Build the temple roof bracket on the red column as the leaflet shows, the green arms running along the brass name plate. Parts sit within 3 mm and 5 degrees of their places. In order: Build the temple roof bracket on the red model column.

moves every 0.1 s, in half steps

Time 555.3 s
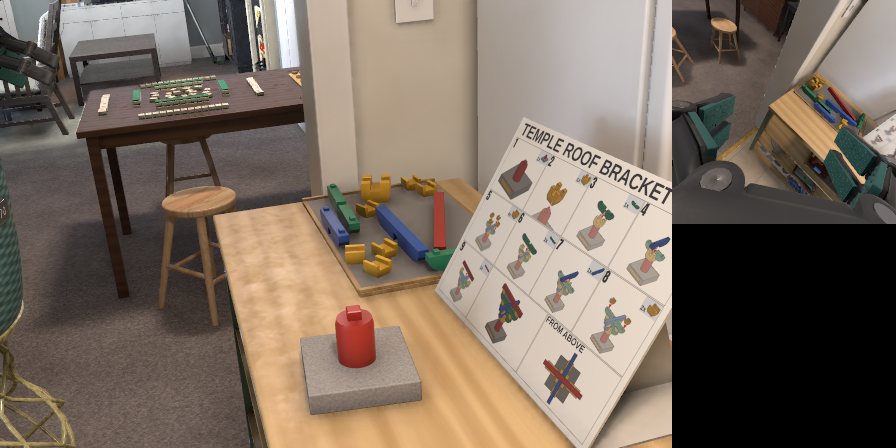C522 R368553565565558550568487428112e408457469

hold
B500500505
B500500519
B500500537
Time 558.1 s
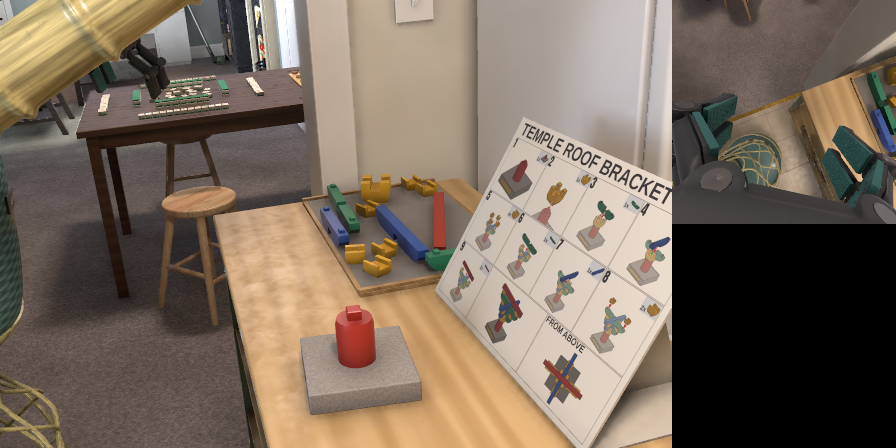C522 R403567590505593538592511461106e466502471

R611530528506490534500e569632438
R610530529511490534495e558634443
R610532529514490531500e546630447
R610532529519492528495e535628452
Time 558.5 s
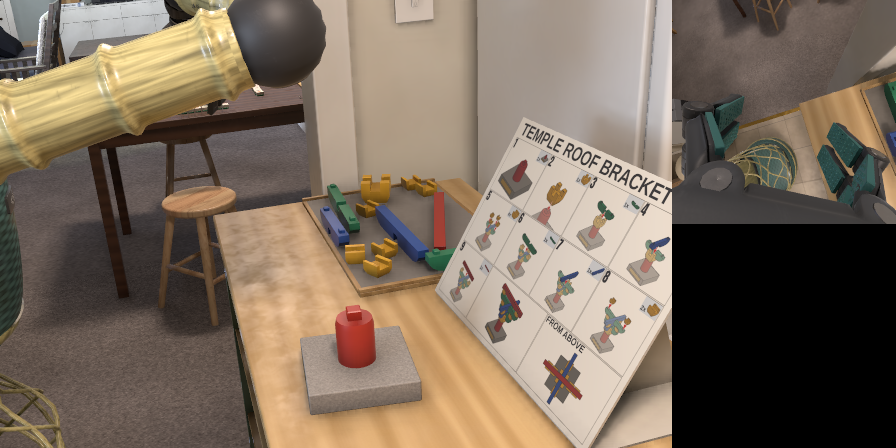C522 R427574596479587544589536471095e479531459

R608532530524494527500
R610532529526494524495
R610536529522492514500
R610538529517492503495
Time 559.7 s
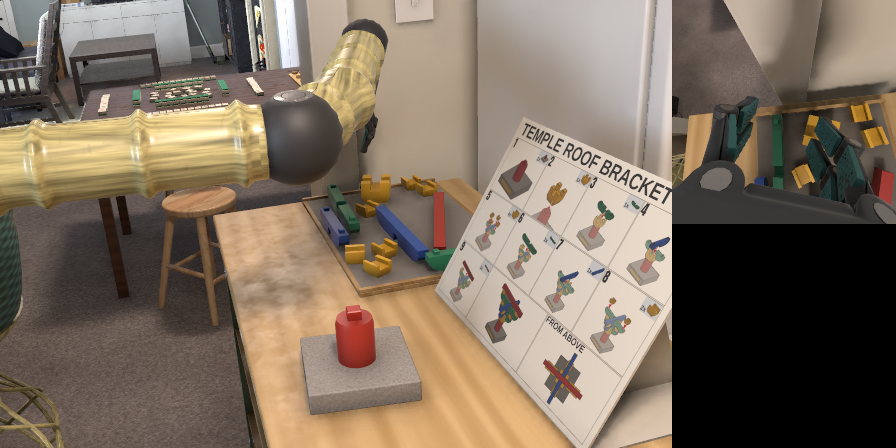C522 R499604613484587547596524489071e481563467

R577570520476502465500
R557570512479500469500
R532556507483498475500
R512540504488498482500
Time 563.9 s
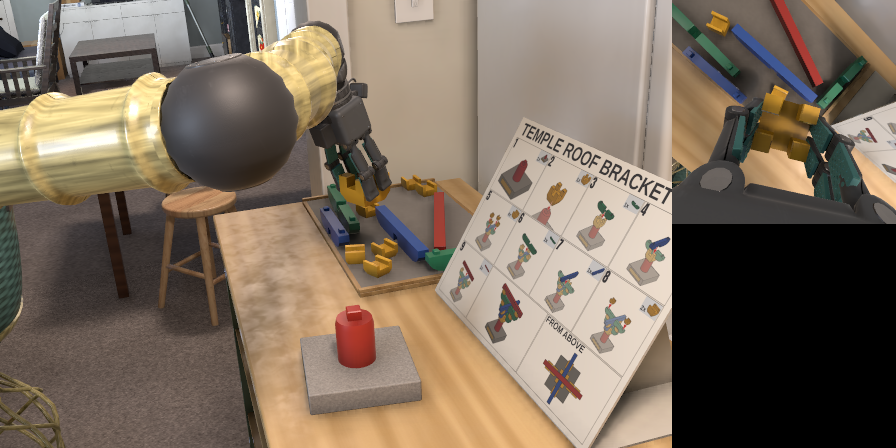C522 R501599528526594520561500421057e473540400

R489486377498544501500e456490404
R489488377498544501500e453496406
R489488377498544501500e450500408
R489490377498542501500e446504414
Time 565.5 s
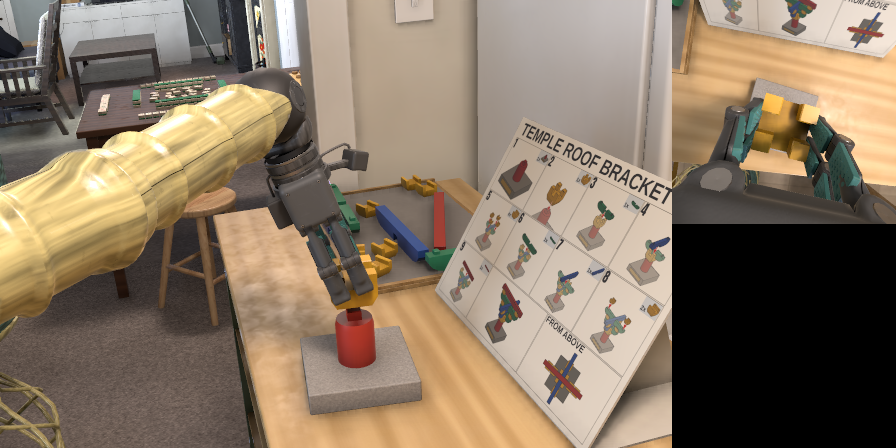C522 R494603454532595504512500401057e429549341

R498498501
hold
R499498503
hold
R501498504
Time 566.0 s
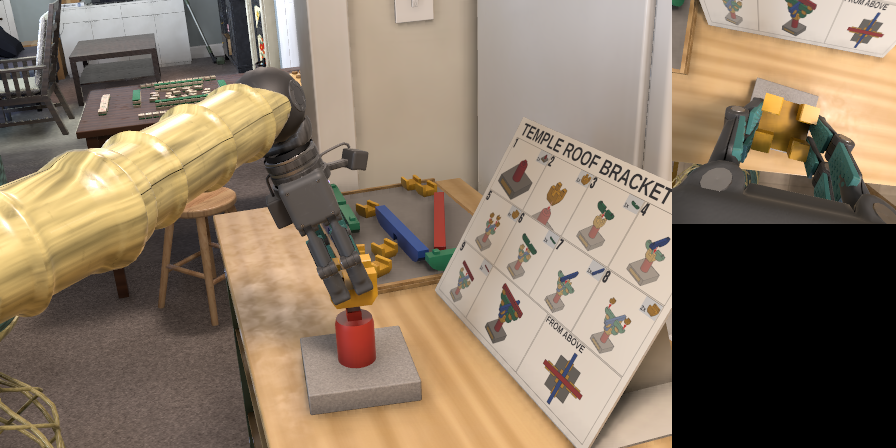C522 R494603454532595504512500401057e429549341

hold
hold
hold
R499502498
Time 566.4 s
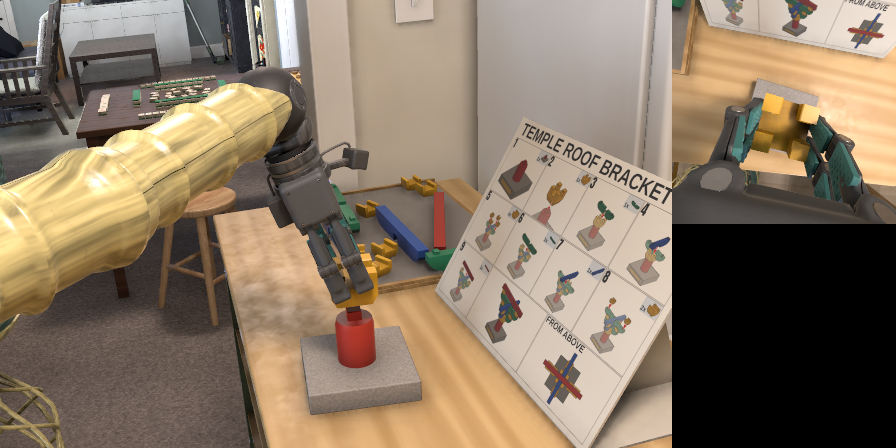C522 R494603454532595504512500401057e429549342

R498504497
R498508497
R499508498
R500508500
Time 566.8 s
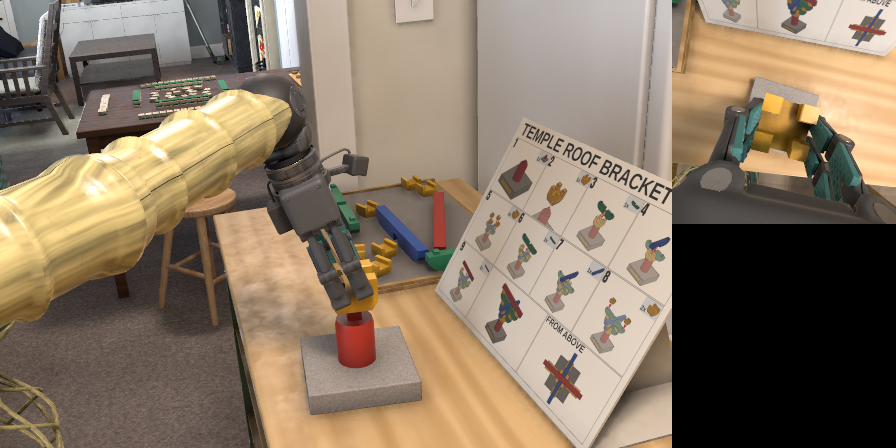C522 R494605454532595504512500401057e429550341

R500508500
R498508501
R498508501
R498508501
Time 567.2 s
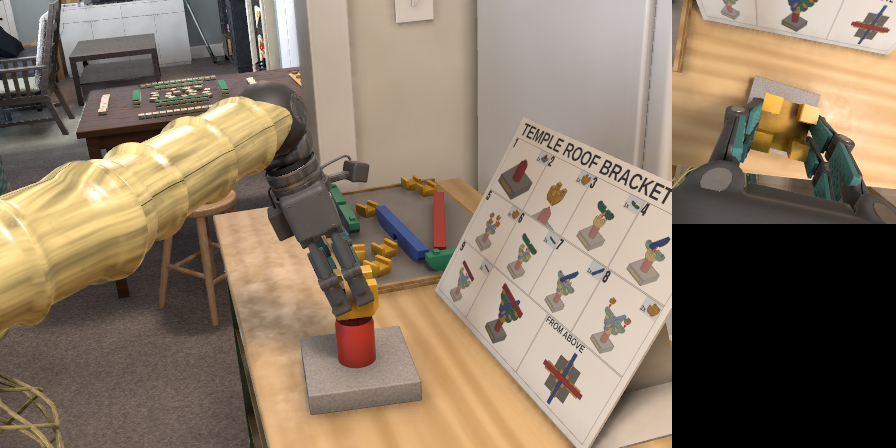C522 R494607454532595504512500401057e429550341

R498508501
R498512501
R500514500
R498506501498500501500
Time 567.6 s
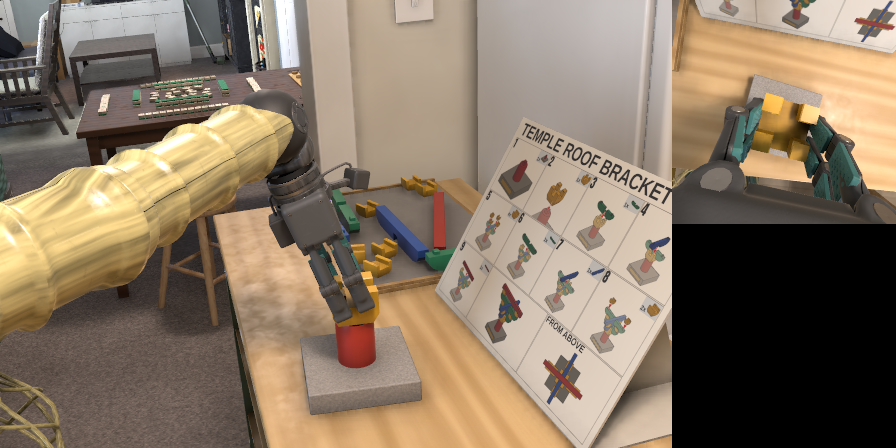C522 R494609454532595504512500401057e429551341

hold
hold
R500500500500500500512
Re501506502
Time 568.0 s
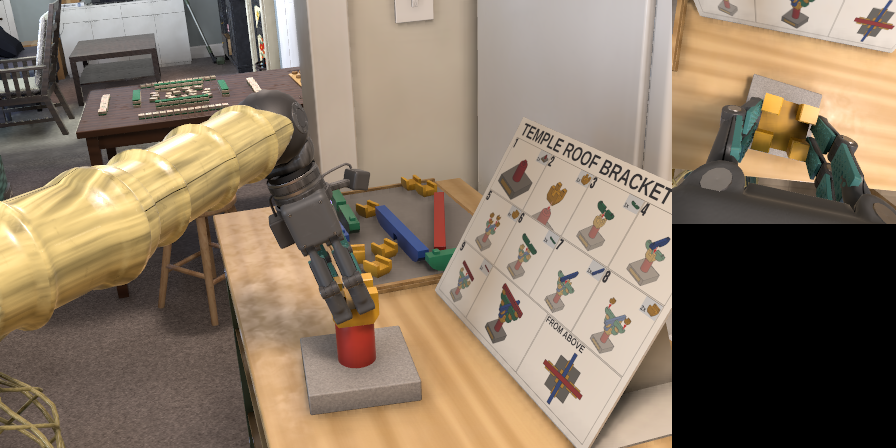C522 R494609454532595503511500401069e429551341

hold
R498500501
R498490501
R499474503
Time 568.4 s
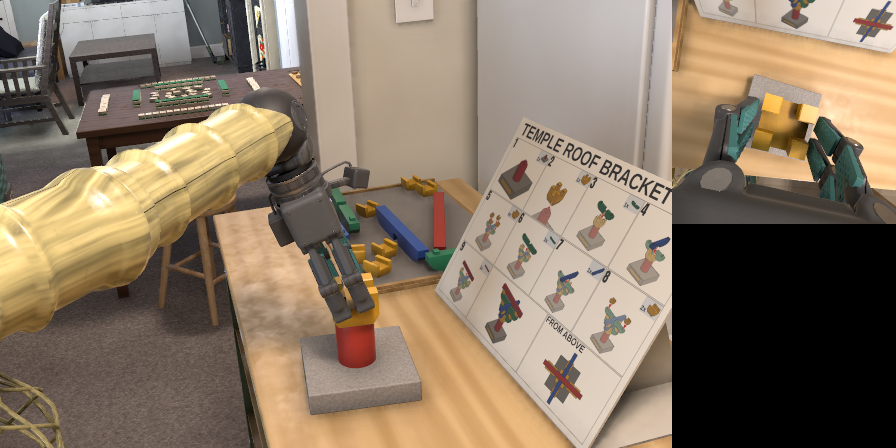C522 R494608454532595503511500401070e429551341

R499454503
R499438503
R502434513500500500486
R507440532
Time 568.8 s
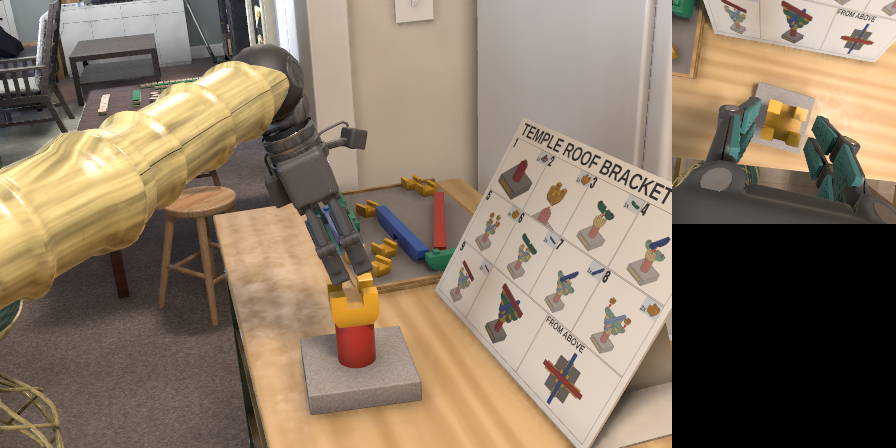C522 R494597455532595504512500401065e430547342

R508452562499500503472e554472548
R505462589498500504500e573466569
R503476607497498507490e584464583
R505488613498496511500e585468592
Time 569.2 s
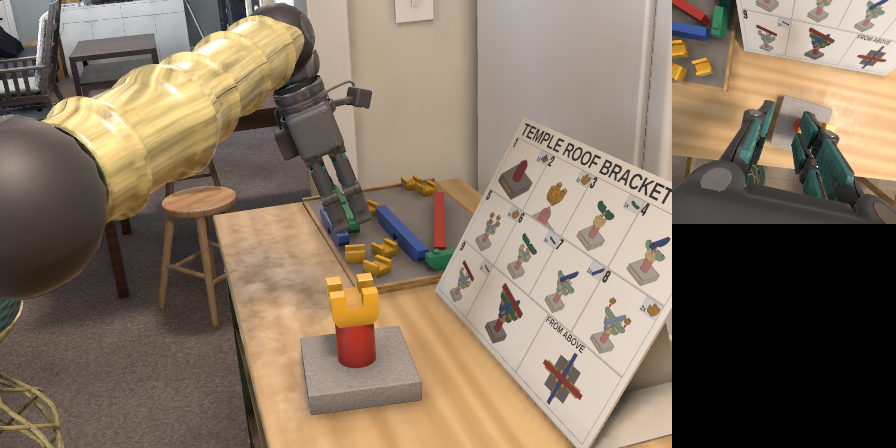C522 R496588475528596503512499401034e444540356

R513502615499496513500e582474599
R527512610500496514500e575480603
R541522603499494516500e569492601
R553528599499494516500e565500606
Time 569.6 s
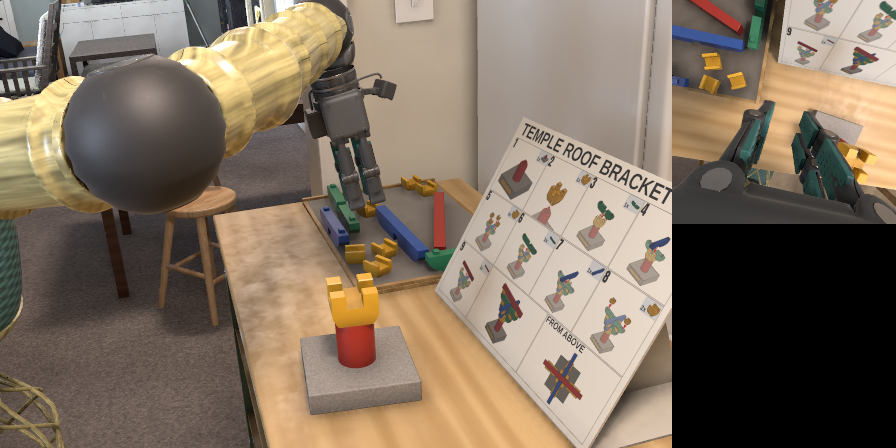C522 R503591498517599502516499401034e461536378

R565532591499494516500e558508603
R572538581497494514500e551520596
R578544572499496513500
R581548566499496513500
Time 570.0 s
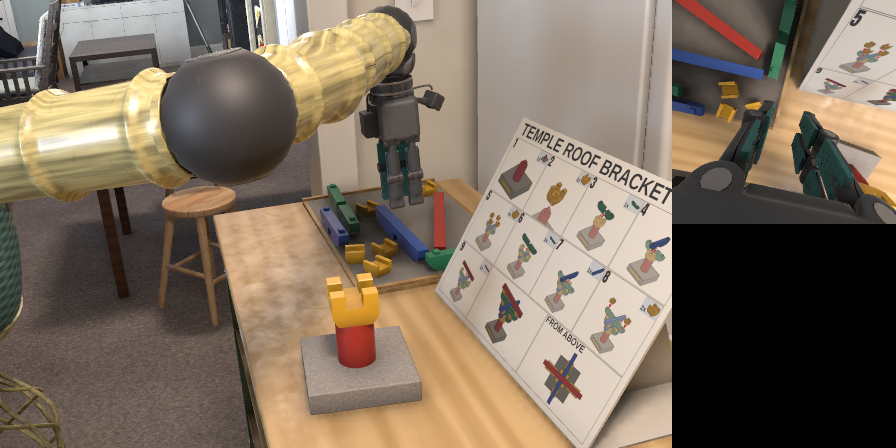C522 R519600516504600500520499402034e473539401

R581556558500496510500
R577564552499498506500
R565572538
R547574523502500499500e513546537
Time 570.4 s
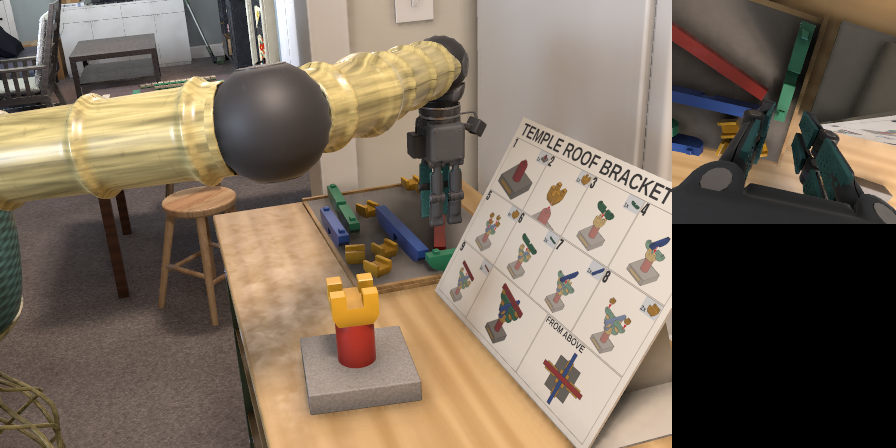C522 R534614526499600499521499402034e479546419

R527566508
R511552502
R503532498
R499514498
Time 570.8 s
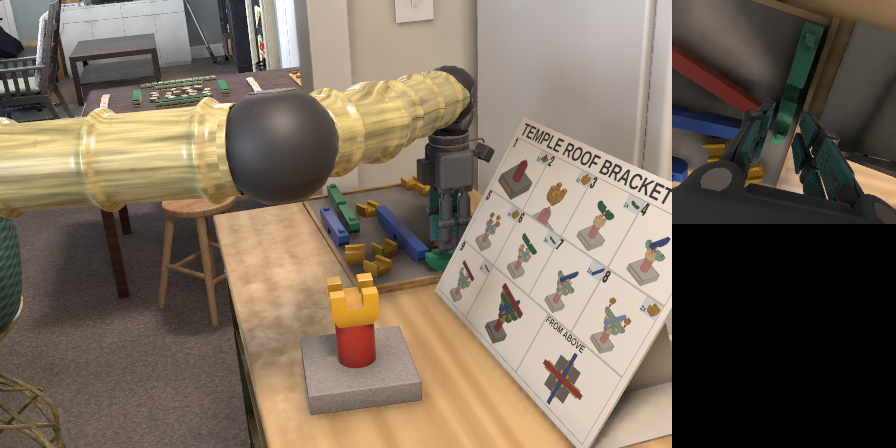C522 R536624527499600500521500402034e481552422

hold
R501498497
hold
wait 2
R499500498
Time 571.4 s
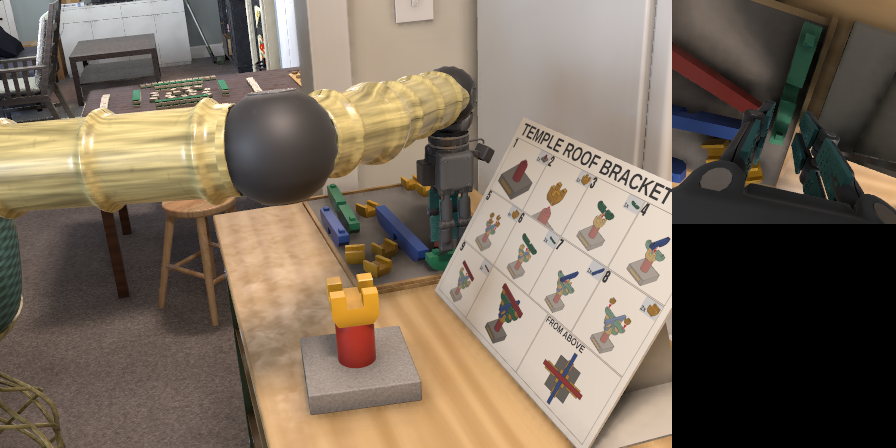C522 R536624527500600500521500402034e480552422

hold
hold
hold
R498510501
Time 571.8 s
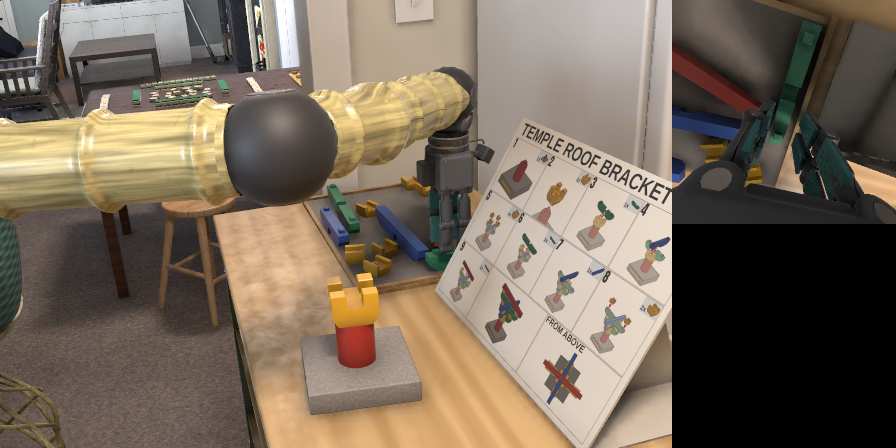C522 R536624527500600500521500402034e480552421

R497518502
R497520502
R499516503
R500512500
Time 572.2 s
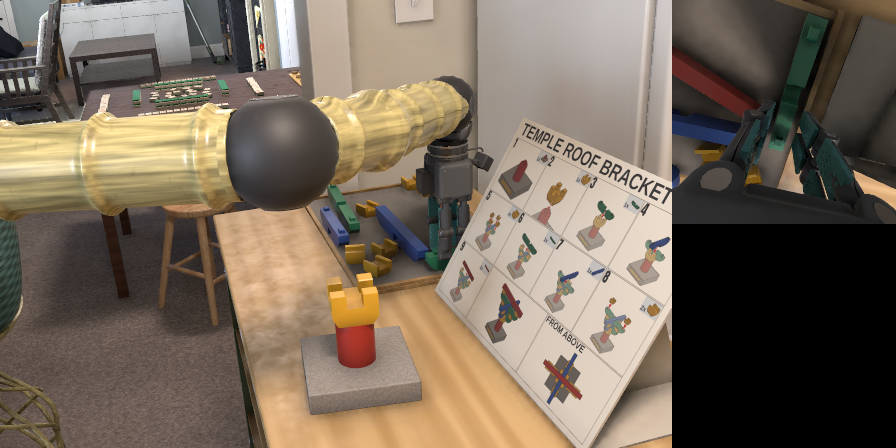C522 R536628527500600500521500402034e481554422

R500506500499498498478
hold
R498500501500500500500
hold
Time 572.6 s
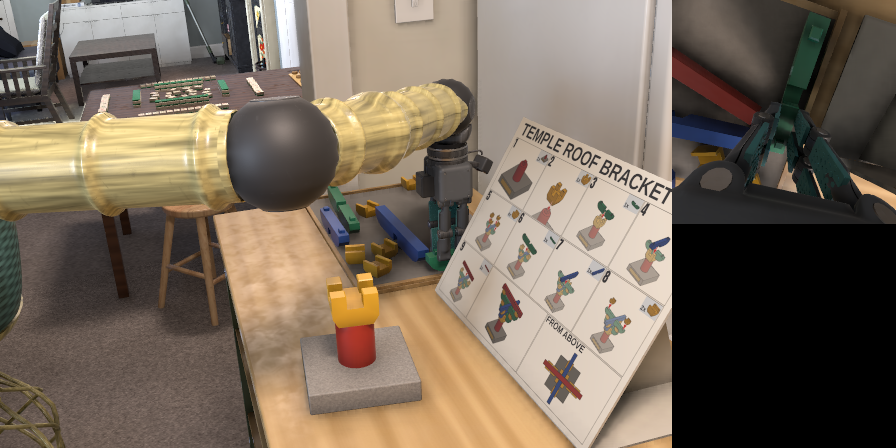C522 R536629527500600500522500402019e481554422

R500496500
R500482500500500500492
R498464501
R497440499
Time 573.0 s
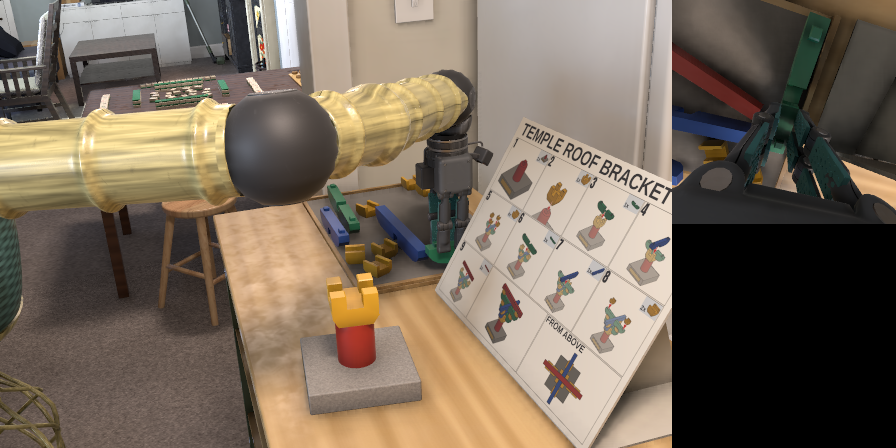C522 R536624527500600500522500402020e480552422

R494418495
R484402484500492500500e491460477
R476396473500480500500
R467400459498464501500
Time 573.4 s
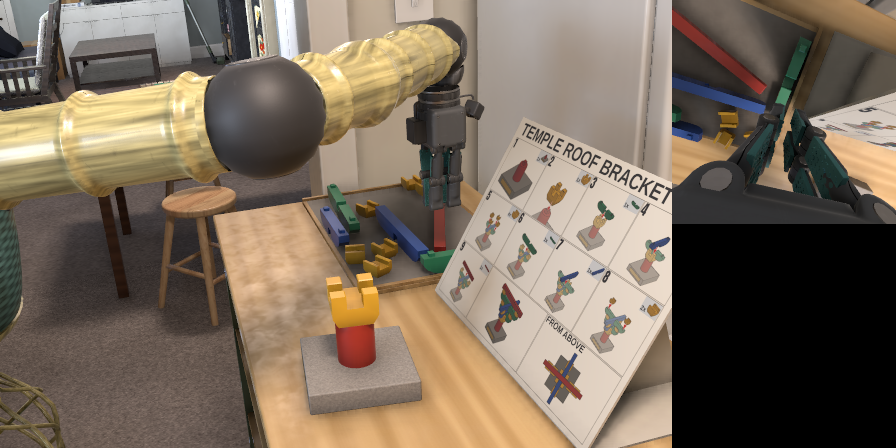C522 R533605524501600500529500404011e478543416

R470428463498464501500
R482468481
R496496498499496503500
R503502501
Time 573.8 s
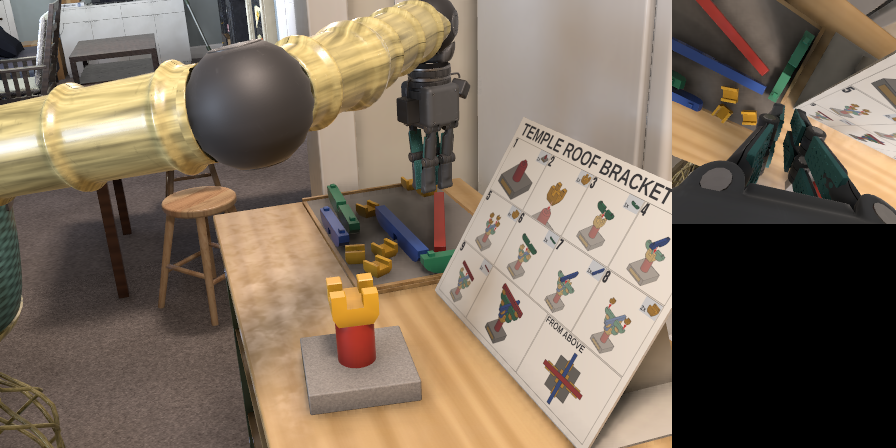C522 R529596519500600500544500410011e476539411

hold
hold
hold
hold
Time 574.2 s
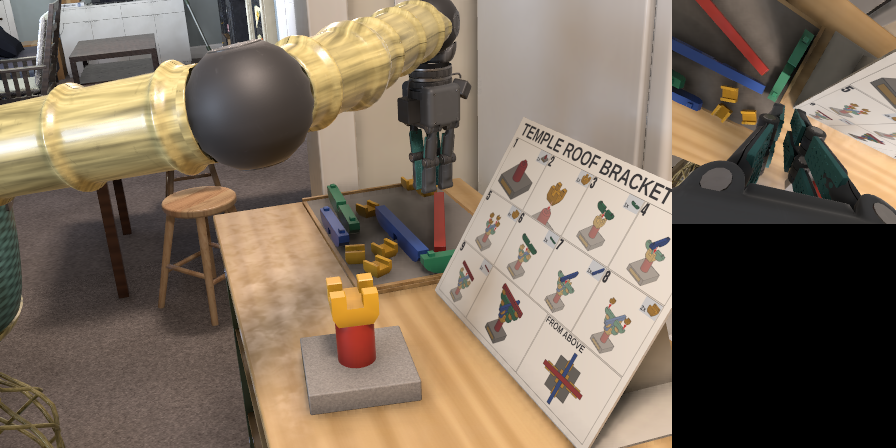C522 R529596518500600500543500410011e476539410

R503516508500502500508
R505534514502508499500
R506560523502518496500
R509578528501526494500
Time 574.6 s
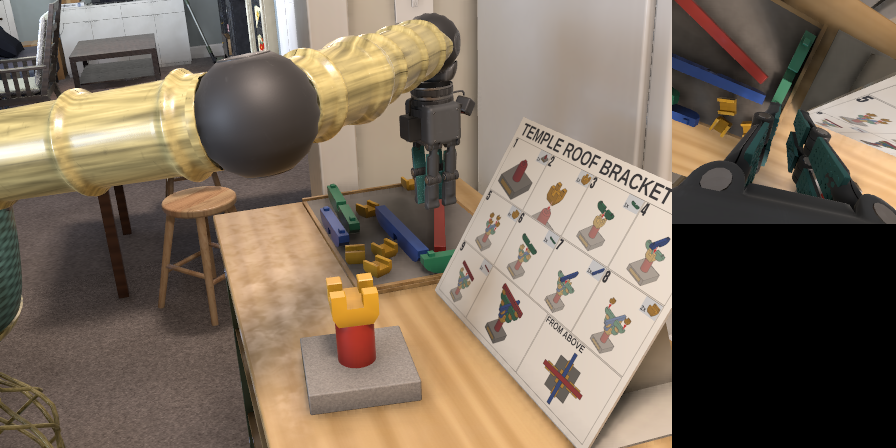C522 R530605522502600501535500406019e477542413

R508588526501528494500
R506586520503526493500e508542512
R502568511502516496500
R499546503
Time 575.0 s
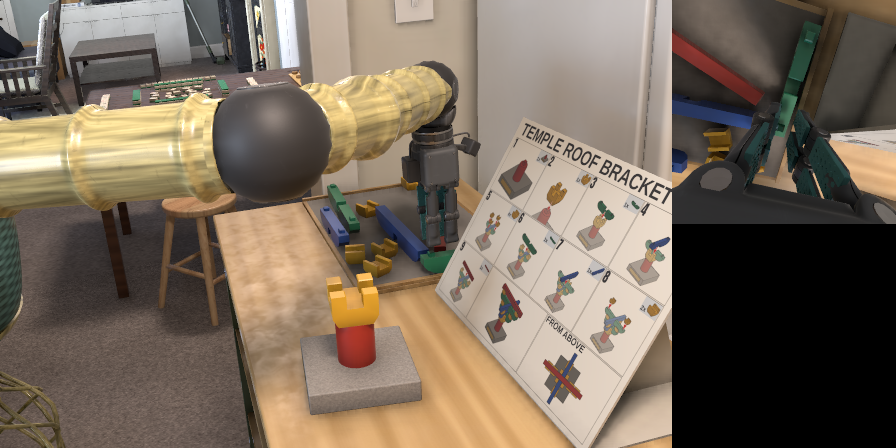C522 R532622525504600501520500402019e479549416

R498522501
R498508501
hold
hold
hold
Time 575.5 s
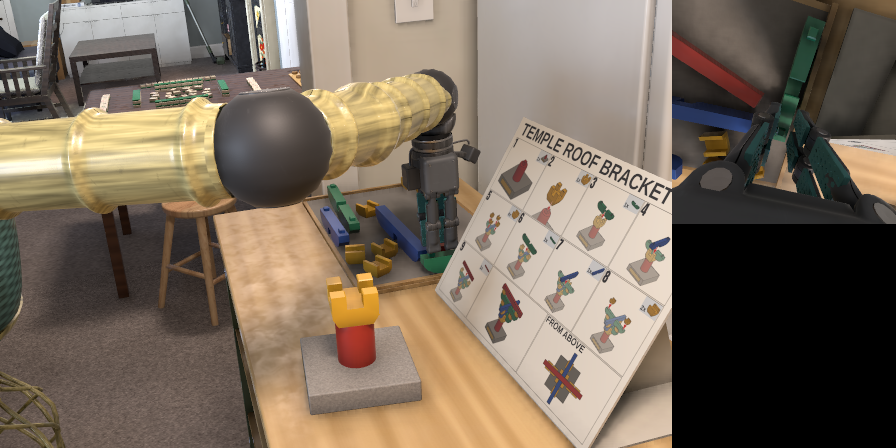C522 R532624525505600501520500402019e479551417

R500510500
R500522500
R500518500
R500506500502500499480
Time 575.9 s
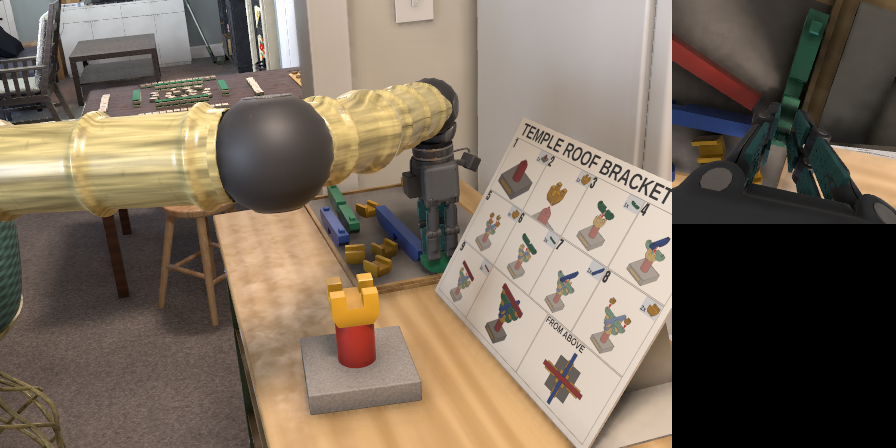C522 R532627525505600501520500402019e479552417

hold
hold
hold
R501498502
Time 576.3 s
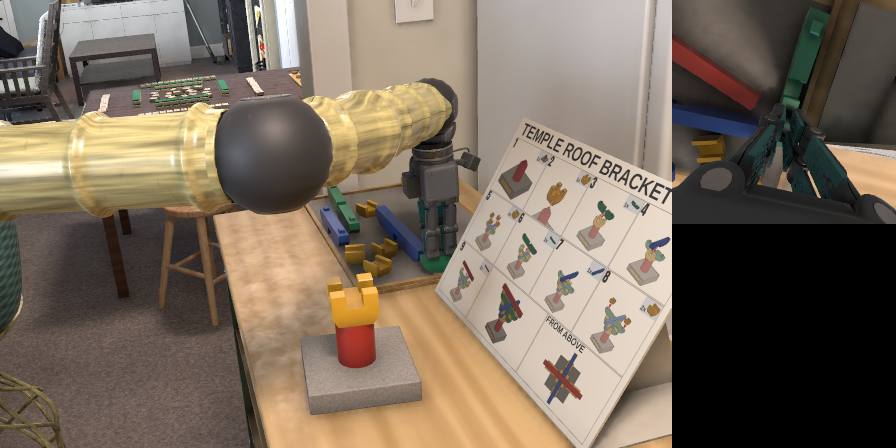C522 R532627525505600502520501402009e479552416

R498482501
R493464497
R475448485
R453442469499496498500
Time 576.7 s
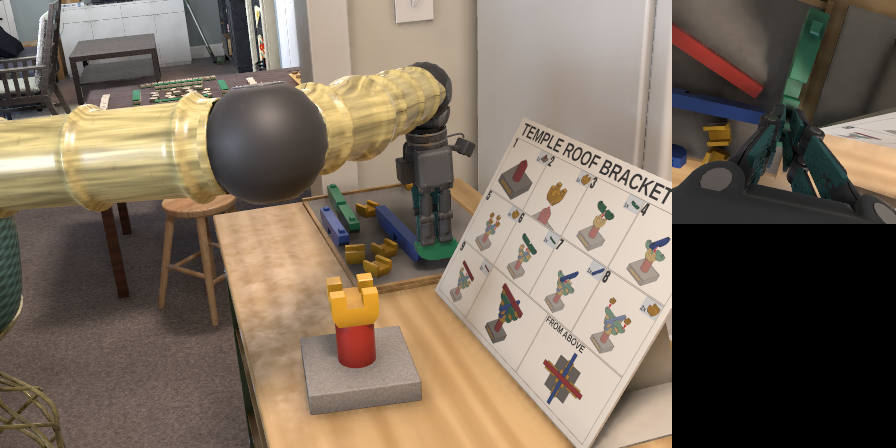C522 R528619523506600502520501402009e478549414

R435438450500482500500e476474429
R421442438498466501500e469480415
R421448430498452501500e465484413
R426452427499440503500
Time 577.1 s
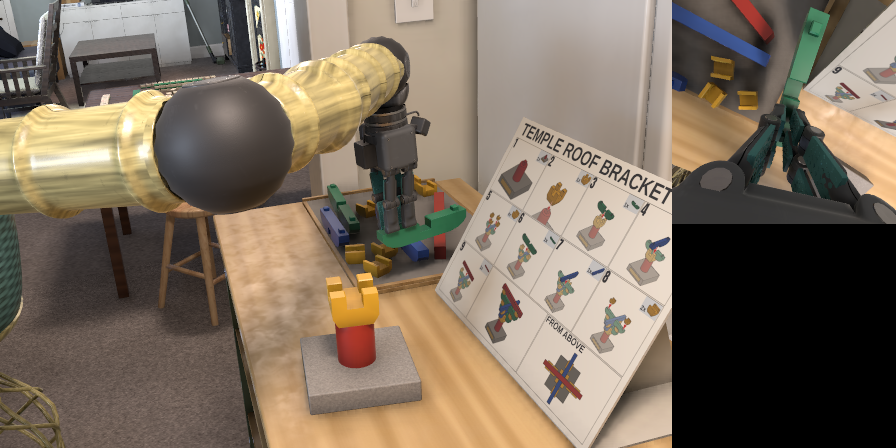C522 R512607509506600503547500412009e472544396

R434454424498434504500
R439456418497434502500
R446456414498434501500
R455456410499434503500e444504410
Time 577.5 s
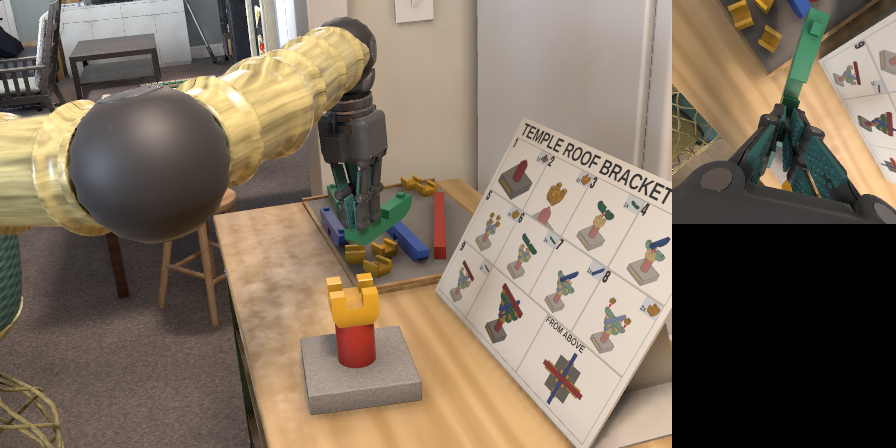C522 R501599494505600505580499440009e461541377

R468458403499434503500e441512414
R480462400499434503500
R492464396498434501500
R502466392498436501500
